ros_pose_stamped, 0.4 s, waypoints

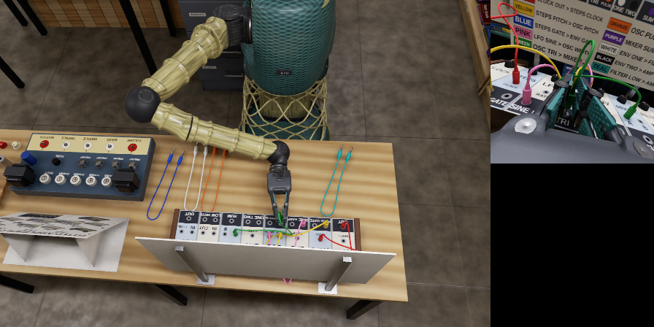R 793 11 942, 99 9 -7, 9 -100 -1, 12. Base. Camera 1233 19 2160, -46 -10 -88, -8 99 -7
pose: {position: {x: 0.7933, y: 0.0109, z: 0.9420}, orientation: {x: -0.730, y: -0.032, z: -0.681, w: 0.034}}
gripper: {position: 0.0118}
base: {forward: 0.0000, left: 0.0000, turn_left: 0.000}

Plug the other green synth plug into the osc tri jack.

pose: {position: {x: 0.7934, y: 0.0106, z: 0.9362}, orientation: {x: -0.730, y: -0.032, z: -0.682, w: 0.033}}
gripper: {position: 0.0002}
